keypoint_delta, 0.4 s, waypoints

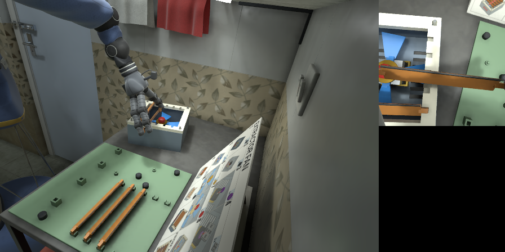R -90 379 693, 50 86 -10, -15 -3 -99, 152, tips 0 -106 167, 15 102 171, -15 106 169. Base. Camera 521, 6 50 86, 99 -11 0

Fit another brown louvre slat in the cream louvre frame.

R495503578500500501502501501t500503501i500500500m500497501 B500500500
